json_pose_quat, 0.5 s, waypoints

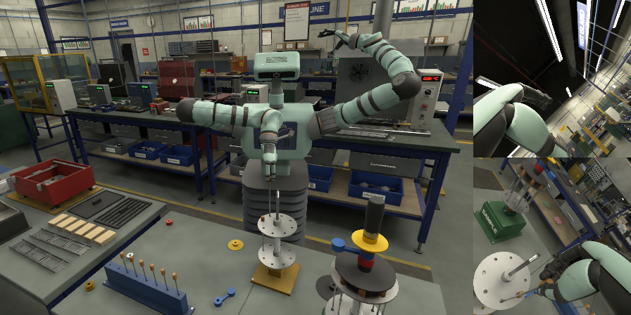R 393 5 391, 0 -1 -100, 100 -1 0, 5, tips 13 30 105, 20 46 105, 5 51 106. L -152 209 791, -39 -78 -50, 25 43 -87, 81, tips 13 10 103, 18 -89 104, 3 -90 105. Base. Camera 1212 62 812, -90 -19 -39, -19 98 -4
{"right": {"position": [0.393, 0.005, 0.391], "rotation": [0.001, 0.710, 0.705, -0.004], "gripper": 0.005, "thumb": [0.013, 0.030, 0.105], "index": [0.020, 0.046, 0.105], "middle": [0.005, 0.051, 0.106]}, "left": {"position": [-0.152, 0.209, 0.791], "rotation": [0.106, -0.212, -0.839, 0.489], "gripper": 0.081, "thumb": [0.013, 0.010, 0.103], "index": [0.018, -0.089, 0.104], "middle": [0.003, -0.090, 0.105]}, "base": [0.000, 0.000, 0.000]}

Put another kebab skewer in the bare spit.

{"right": {"position": [0.392, 0.007, 0.311], "rotation": [0.000, 0.707, 0.707, -0.001], "gripper": 0.000, "thumb": [0.012, 0.035, 0.104], "middle": [0.006, 0.046, 0.105]}}
